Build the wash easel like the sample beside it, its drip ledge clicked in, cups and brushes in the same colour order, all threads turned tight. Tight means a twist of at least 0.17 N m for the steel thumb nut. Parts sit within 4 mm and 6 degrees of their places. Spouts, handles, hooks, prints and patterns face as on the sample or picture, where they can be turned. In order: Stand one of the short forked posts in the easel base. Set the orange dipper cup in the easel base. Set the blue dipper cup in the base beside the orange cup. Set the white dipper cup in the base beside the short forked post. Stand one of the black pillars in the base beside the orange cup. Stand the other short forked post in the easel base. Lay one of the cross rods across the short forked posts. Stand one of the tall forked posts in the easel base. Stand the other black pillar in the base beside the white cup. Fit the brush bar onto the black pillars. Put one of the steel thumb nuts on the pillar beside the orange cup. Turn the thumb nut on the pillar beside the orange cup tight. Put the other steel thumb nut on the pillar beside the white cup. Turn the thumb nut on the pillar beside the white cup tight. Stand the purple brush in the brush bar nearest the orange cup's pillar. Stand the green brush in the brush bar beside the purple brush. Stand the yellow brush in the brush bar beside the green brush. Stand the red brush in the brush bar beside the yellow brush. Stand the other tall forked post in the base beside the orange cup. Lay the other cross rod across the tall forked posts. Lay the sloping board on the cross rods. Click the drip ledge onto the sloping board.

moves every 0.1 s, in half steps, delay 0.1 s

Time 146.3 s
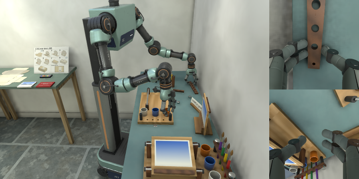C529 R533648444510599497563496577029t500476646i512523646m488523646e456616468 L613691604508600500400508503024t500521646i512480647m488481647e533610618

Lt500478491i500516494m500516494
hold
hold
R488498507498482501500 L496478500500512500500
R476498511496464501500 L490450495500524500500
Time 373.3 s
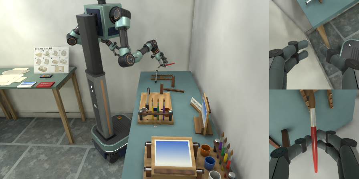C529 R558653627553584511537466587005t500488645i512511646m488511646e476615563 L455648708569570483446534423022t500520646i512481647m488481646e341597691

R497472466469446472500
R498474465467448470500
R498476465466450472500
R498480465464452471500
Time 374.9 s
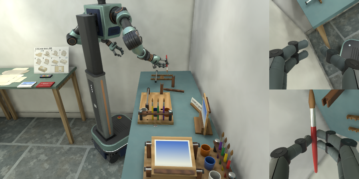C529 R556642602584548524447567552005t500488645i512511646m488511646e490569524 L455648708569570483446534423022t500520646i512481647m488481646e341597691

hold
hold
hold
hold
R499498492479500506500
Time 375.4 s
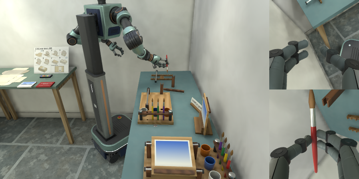C529 R557642602584548524447567551005t500488645i512511646m488511646e491569524 L456648708569570483446534423022t500520646i512481647m488481646e341597691

R498496480458498510500
R499498470442492507500
R499500463438488500500
R499498457434486498500
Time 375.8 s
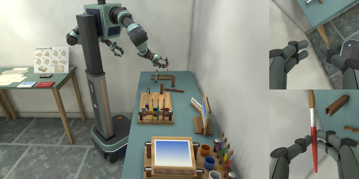C529 R556642598582556514443575533005t500488645i512511646m488511646e501564525 L455648708569570483446534423022t500520646i512481647m488481646e341597691

R496496455433484497500
R494498454436482496500
R495500452437482492500
R497500453444480483500
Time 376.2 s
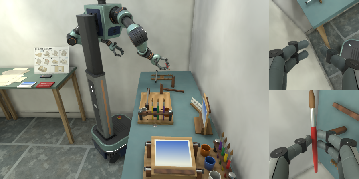C529 R556642588582557497443582490005t500488645i512511646m488511646e499565525 L455648708569570483446534423022t500520646i512481647m488481646e341597691

R497500456453480472500
R494502457458480463500
R495502459462480461500
R494502464466478462500
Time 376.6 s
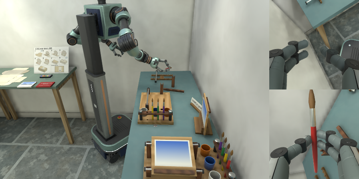C529 R556642579592539491461580454005t500488645i512511646m488511646e478574524 L456648708569570483446534423022t500520646i512481647m488481646e341597691

R497502466471478463500
R498504465471476463500
R501502464471474466500
R499502460467470468500
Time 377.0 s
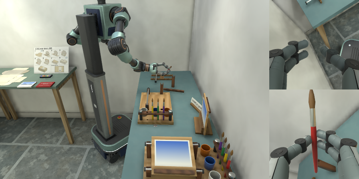C529 R555642571599513499490574433005t500488645i512511646m488511646e466578526 L455648708569570483446534423022t500520646i512481647m488481646e341597691

R498500455463470469500
R498500446454470470500
R498500439447474470500
R498500433443482471500
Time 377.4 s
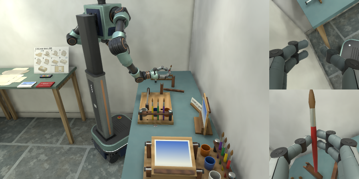C529 R555642562598493520520552417005t500488645i512511646m488511646e468577525 L455648708569570483446534423022t500520646i512481647m488481646e341597691

R498500431443490471500
R497500438452498473500
R499500450463502475500
R500498472479504485500
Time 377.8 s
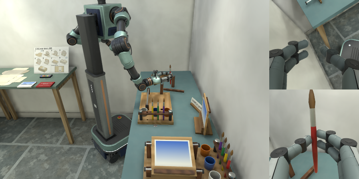C529 R554642549593485533535512407005t500488645i512511646m488511646e472577525 L455648708569570483446534423022t500520646i512481647m488481646e341597691

R499498492
hold
hold
hold
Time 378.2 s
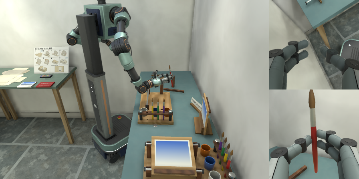C529 R554642545592482533534501406005t500488645i512511646m488511646e472579526 L455648708569570483446534423022t500520646i512481647m488481646e341597691

hold
R500498503
hold
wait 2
B500500497
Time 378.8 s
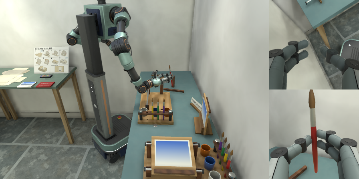C529 R554642545593482533534501406005t500488645i512511646m488511646e472578526 L455648708569570483446534423022t500520646i512481647m488481646e341597691

B499498487
B497496471
R500500500 B496494456
B495493443
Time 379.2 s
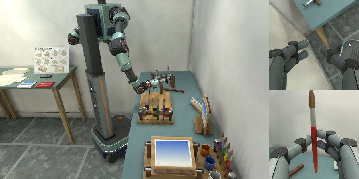C529 R549642538594482528529501404005t500488645i512511646m488511646e468578524 L459648705568570479442534426022t500520646i512481647m488481646e343596693

B494492433
B492491425
B492490423
B493490422
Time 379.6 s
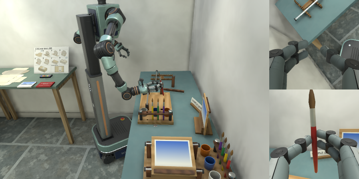C529 R528642511598482510510501401005t500488645i512511646m488511646e447579514 L472648692563570466429534439022t500520646i512481647m488481646e355597702

B494491428
B494492434
B494493445
B496494456
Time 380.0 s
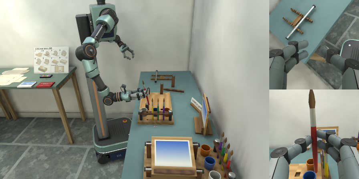C529 R502642488598482490490501401005t500488645i512511646m488511646e422579507 L483648677555570454418534454022t500520646i512481647m488481646e371597710

B497496471
B499498486
hold
hold
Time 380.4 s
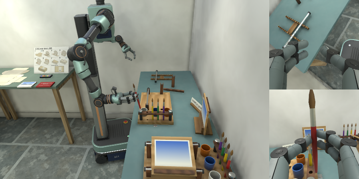C529 R491642480597482483483502402005t500488645i512511646m488511646e410579505 L486648670552570451415535460022t500520646i512481647m488481646e378597713

hold
hold
hold
R526500500501494508500
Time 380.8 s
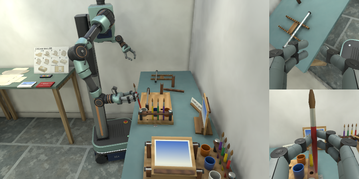C529 R491642481597482483483501401005t500488645i512511646m488511646e410579505 L486648671552570451415534460022t500520646i512481647m488481646e378597713

R554502503499486516500
R572510504500480522500
R568520504500480524500
R548528502499484518500
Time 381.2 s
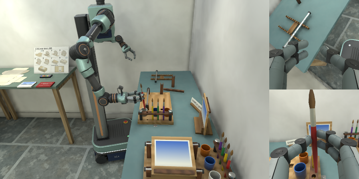C529 R502644481600493493493500400005t500488645i512511646m488511646e415575501 L486648671552570451415535460022t500520646i512481647m488481646e378597713

R520530501500490510500
R504520501501496506500
hold
hold
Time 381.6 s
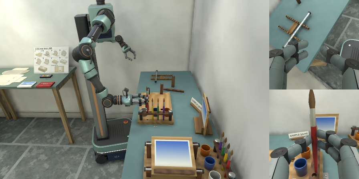C529 R506649482600500499499500400005t500488645i512511646m488511646e419577500 L486648671552570451415534460022t500520646i512481647m488481646e378597713

hold
R499500506
R496502510
R496502510
